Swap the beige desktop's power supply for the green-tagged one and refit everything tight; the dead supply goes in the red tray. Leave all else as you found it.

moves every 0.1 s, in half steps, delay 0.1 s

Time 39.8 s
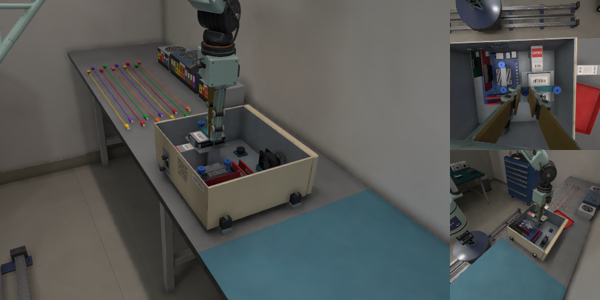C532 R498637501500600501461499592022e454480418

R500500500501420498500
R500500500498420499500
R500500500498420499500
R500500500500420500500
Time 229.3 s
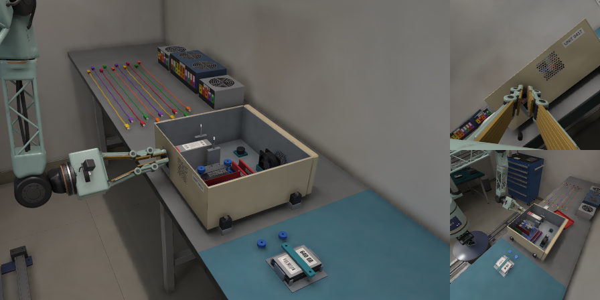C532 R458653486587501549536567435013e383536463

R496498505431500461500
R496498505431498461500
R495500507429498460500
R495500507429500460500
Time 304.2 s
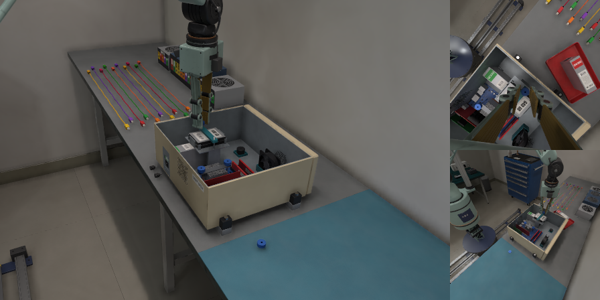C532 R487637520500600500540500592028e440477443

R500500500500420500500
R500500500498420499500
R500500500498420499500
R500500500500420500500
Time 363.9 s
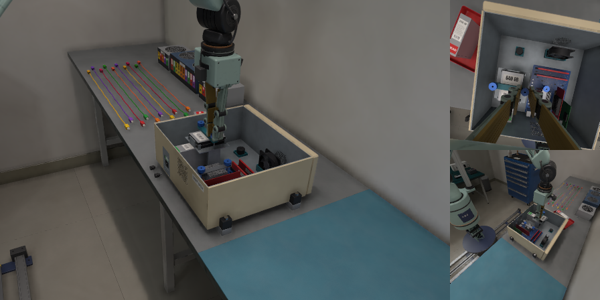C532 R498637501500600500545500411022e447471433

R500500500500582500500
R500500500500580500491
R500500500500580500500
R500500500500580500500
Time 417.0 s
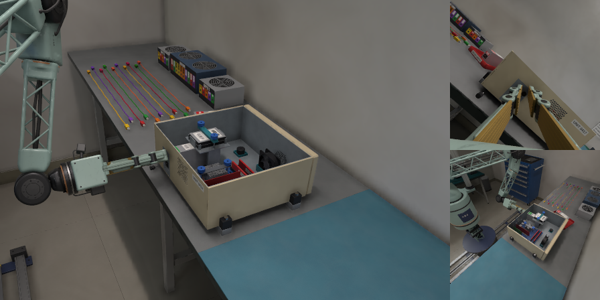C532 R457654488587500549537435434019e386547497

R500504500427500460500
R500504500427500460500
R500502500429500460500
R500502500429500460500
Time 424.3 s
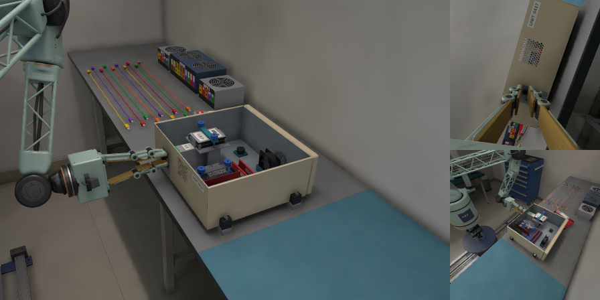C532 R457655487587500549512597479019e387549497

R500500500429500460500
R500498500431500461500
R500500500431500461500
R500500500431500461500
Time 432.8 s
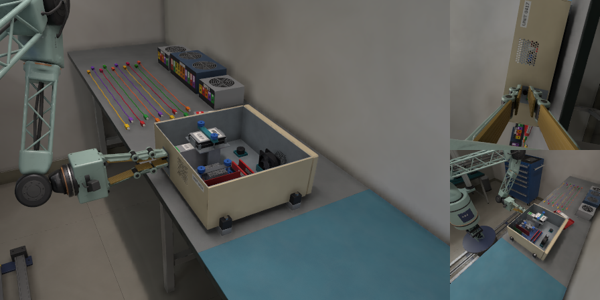C532 R458655487587500549506599488019e387548497

R500500500431500461500
R500500500429500460500
R500500500429498460500
R499500502431498461500
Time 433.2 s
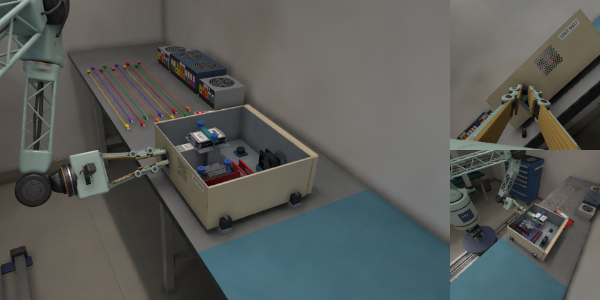C532 R458655487587500549533574441019e387548497

R500500500431500461500
R500500500432500459500
R500500500430500458500
R500500500429500460500
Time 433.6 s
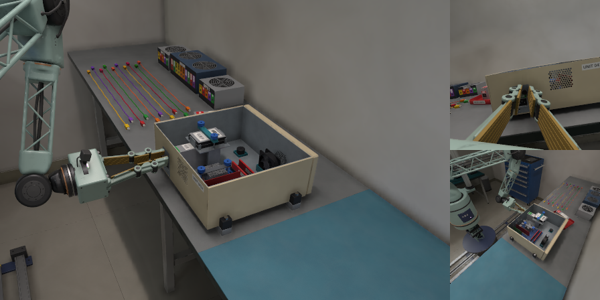C532 R458655487587500549548522415019e387549497

R498500499431500461500
R500500500431500461500
R500500500431500461500
R500500500431500461500
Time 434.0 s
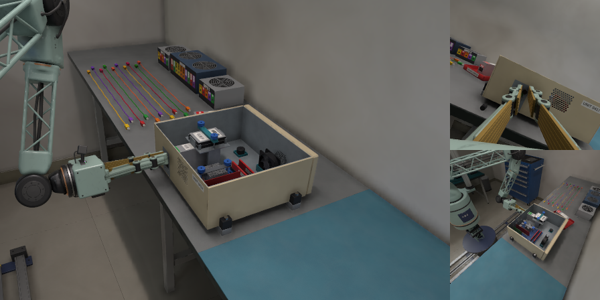C532 R458655487587500549545463419019e387549497

R500500500429498460500
R500500500429500460500
R500500500431500461500
R499500502431500461500
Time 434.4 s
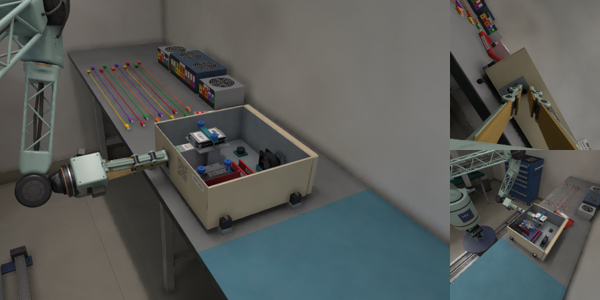C532 R457655487587500549527416452019e387549497

R500500500431500461500
R500500500431500461500
R500500500429500460500
R500500500429500460500
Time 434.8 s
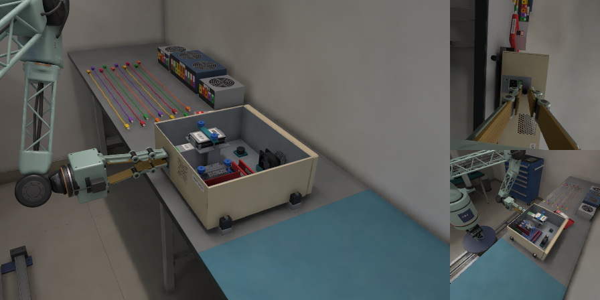C532 R458655487587500549499400502019e387549497

R500500500431500461500
R500500500431500461500
R500500500431500461500
R500500500431500461500
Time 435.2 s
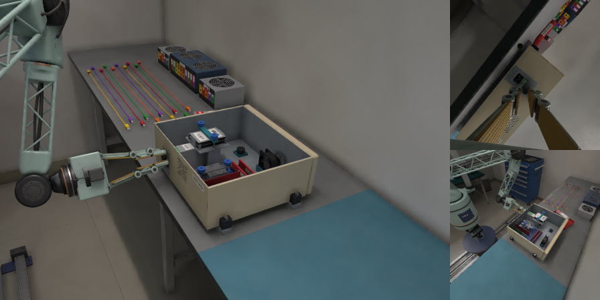C532 R457655487587500549471419551019e387549497

R500500500429500460500
R500500500429500460500
R500500500431500461500
R500500500431500461500
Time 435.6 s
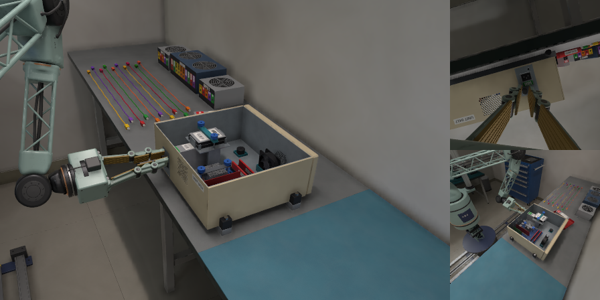C532 R457655487587500549454467582019e387549497

R500500500431500461500
R500500500433500462490
R500500500472500484500
R500500500528500516500
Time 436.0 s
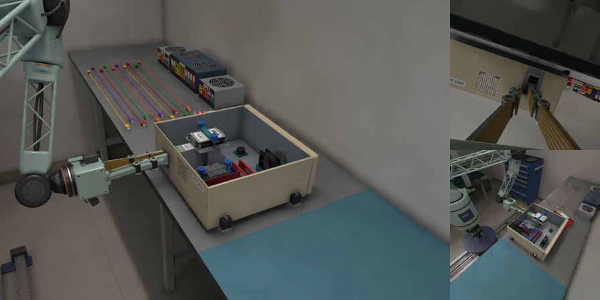C532 R457655487587500549452522585019e387549497

R500500500561500536500
R501500498570500542500
R501500498571500540500
R501500498569500539500
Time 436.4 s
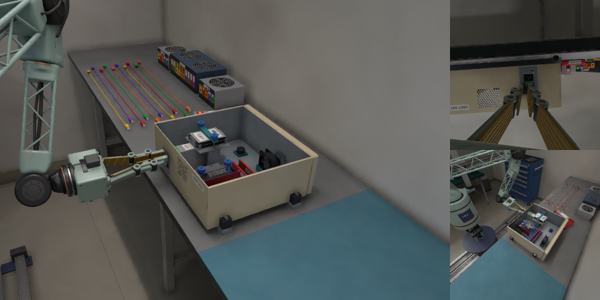C532 R457655487587500549453472584013e387548497

R501500498569500539490
R501500498571500540500
R500500500571500540500
R500500500571500540500
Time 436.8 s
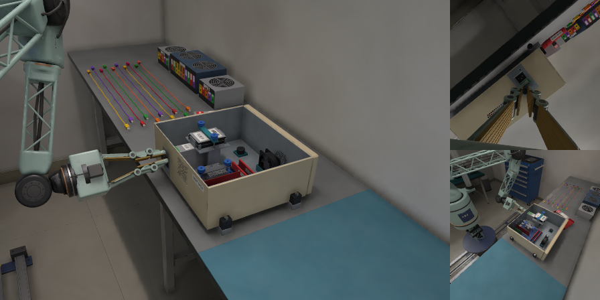C532 R457655487587500549469422555013e387549497

R501498498569500539500
R501498498569500539500
R501498498571500540500
R500500500569502539500
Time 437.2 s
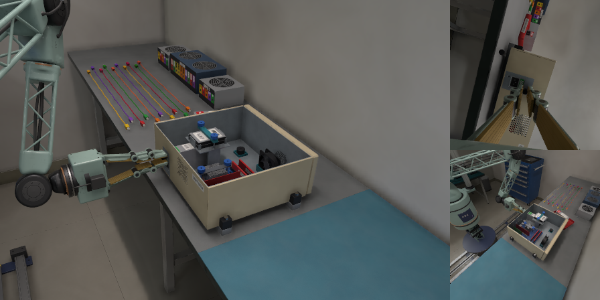C532 R458655487587501549497400507013e388549497

R500500500569502539500
R501498498571500540500
R501498498569498539500
R501498498569500539500
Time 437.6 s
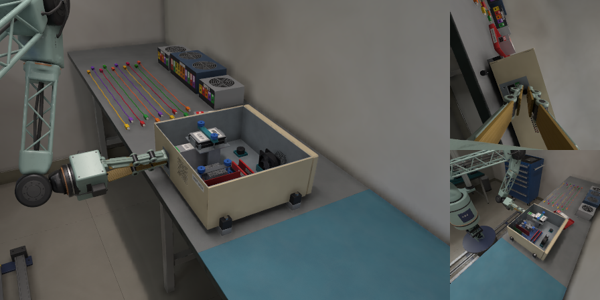C532 R458655487587501550526414456013e387548497

R500498500569502539500
R500498500571502540500
R501498498571500540500
R501498498569500539500
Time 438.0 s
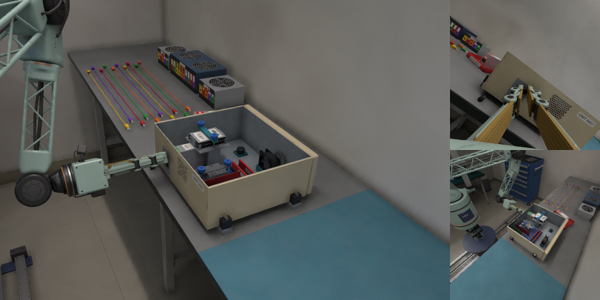C532 R458655487587501549545458421013e387548497

R501498498569502539500
R501498498571502540500
R501498498571500540500
R501498498569500539500
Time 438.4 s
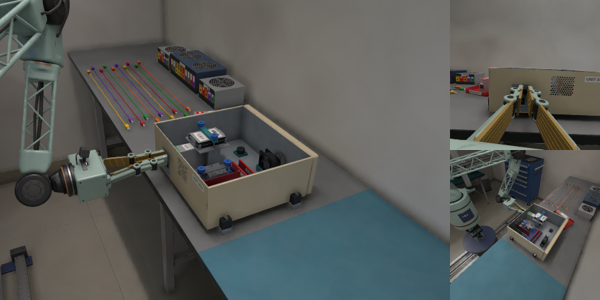C532 R458655487587501549549517414013e387548497

R501498498569502539500
R501498498569502539500
R501498498569500539500
R501498498571502540500
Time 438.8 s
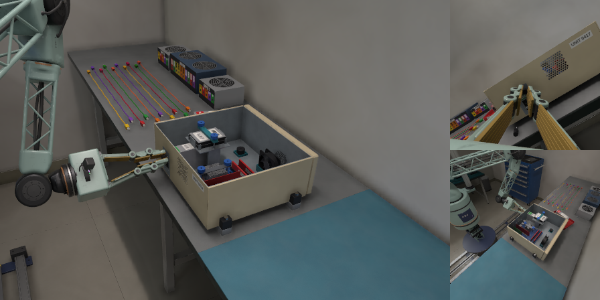C532 R458655487587501550535570438013e387548497

R501500498571502540500
R501500498569502539500
R501498498569500539500
R501498498569502539500
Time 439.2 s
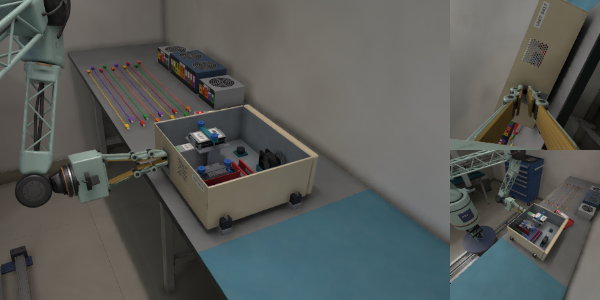C532 R458655487587500550509598483013e388549497

R501500498569502539500
R501500498571502540500
R501500498571500540500
R501498498569500539500
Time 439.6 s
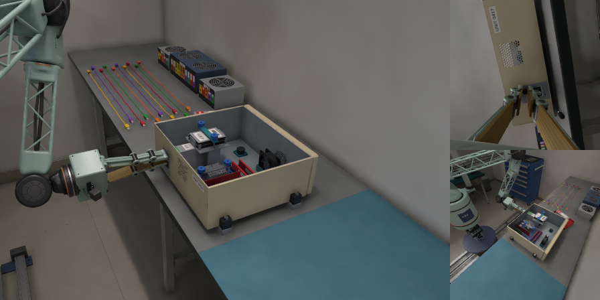C532 R458655487587500549480591536013e387549497

R501498498568500541500
R501500498553502531500
R501500498525502513500
R501500498506500502500
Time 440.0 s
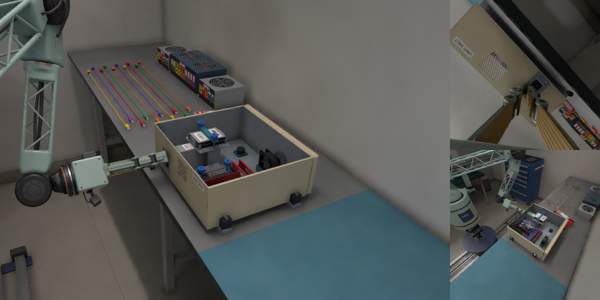C532 R458655487587500549461561569013e387548497

hold
hold
R500500500
hold
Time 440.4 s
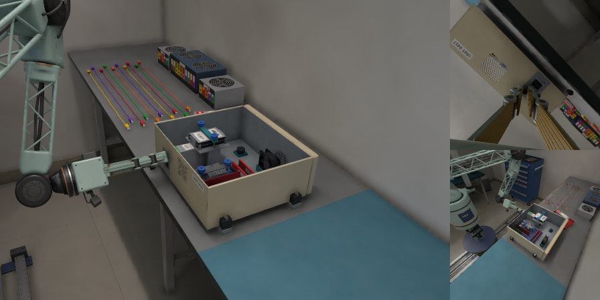C532 R458655487587500549461560570013e388549497

R500500500500500500500
hold
R500500500489500494510
R501500498463500478506
